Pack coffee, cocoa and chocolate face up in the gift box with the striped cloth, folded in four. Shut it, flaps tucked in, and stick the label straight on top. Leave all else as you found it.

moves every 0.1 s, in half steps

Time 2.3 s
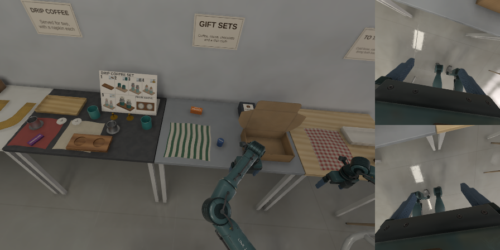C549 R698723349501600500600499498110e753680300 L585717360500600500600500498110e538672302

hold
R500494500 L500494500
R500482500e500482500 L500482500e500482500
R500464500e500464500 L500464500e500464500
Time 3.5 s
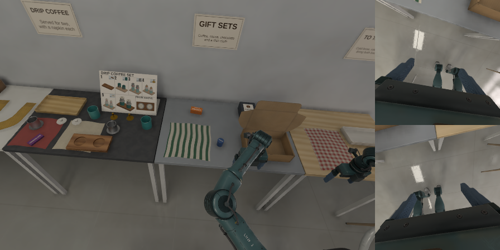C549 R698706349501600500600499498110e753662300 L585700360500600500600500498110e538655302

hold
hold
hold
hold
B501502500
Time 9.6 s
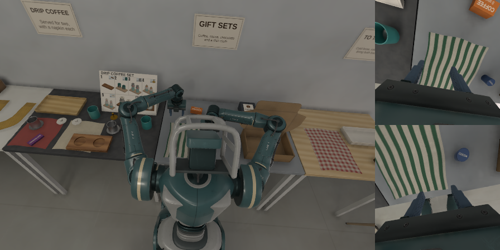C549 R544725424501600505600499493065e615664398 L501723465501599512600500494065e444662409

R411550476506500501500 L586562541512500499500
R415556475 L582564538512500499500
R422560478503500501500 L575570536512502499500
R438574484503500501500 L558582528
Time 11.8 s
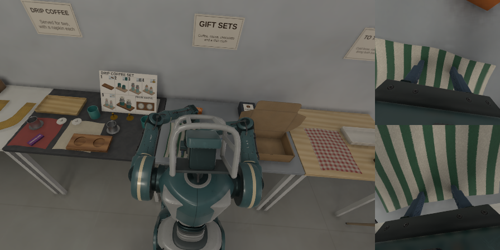C549 R520763418501600509600500493065e590682409 L524763475502598520600500493065e470686416

R500506500 L500508500
R500508500 L500508500
L500508500
L500510500
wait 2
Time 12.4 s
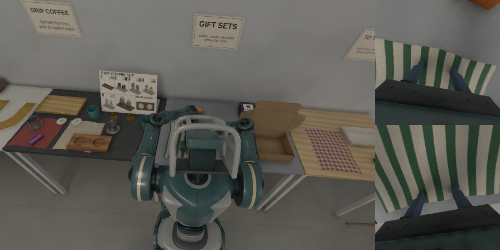C549 R520763418501600509600499493065e589682409 L524764475502598521600500493065e470687416

R500508500499500503490 L500510500500500500490
R500508500499500503490 L500508500500500500490
R500506500498500501490 L500508500500500500490
R499506498500500500490 L500510500500500500490
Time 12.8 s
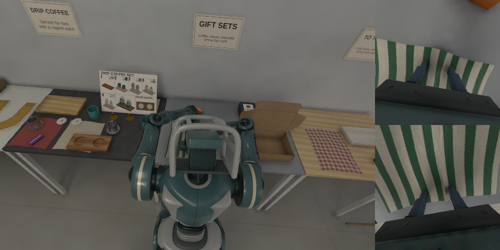C549 R520763418501600509600499493048e590682409 L524764475502598521600500493048e470687416

R499506498501500502490 L498510501498500501490
R500506500499500503490 L500510500498500501490
R500508500498500501490 L500508500500500500490
R500508500500500500490 L497510499500500500490
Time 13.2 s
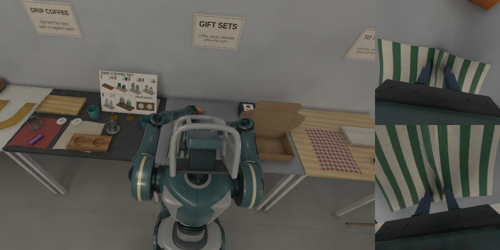C549 R520763418501600509600500493029e590682409 L524764475502598521600500493028e470687416

R499506498500500500490 L497510499500500500490
R500506500498500501490 L500510500498500501490
R500508500498500501490 L500510500498500501490
R500508500500500500492 L499508498500500500492
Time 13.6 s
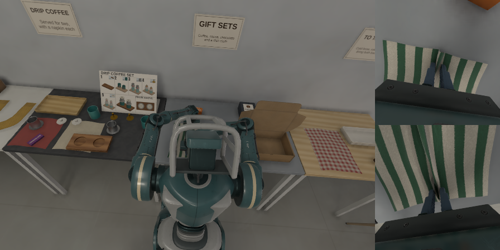C549 R520763418501600509600500493012e590682409 L524764475501598521600500493009e471687416

R499506498500500500493 L497510499500500500494
R499508498500500500494
R502508499498500501495 L498510501498500501495
R502508499498500501495
